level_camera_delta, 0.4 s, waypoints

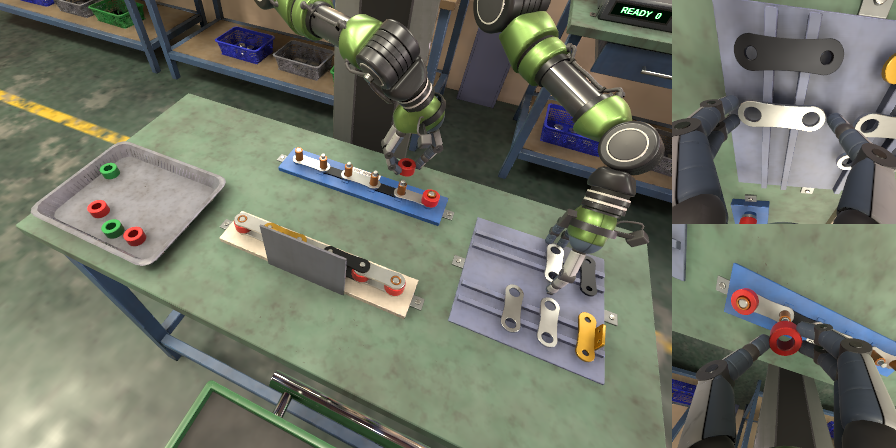R 156 495 553, 0 100 0, -100 0 -8, 27, tips 0 -23 145, 12 22 147, -12 22 147. L 429 576 371, 1 100 2, -41 2 -91, 98, tips 0 58 145, 12 -57 147, -12 -57 146. Base. Camera 1439, 2 78 62, 100 -2 0

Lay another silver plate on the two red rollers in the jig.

R499534497500500500485t500510497i500492498m500493498 L500500500500500500501t500500500i500500500m500500500 B500500500
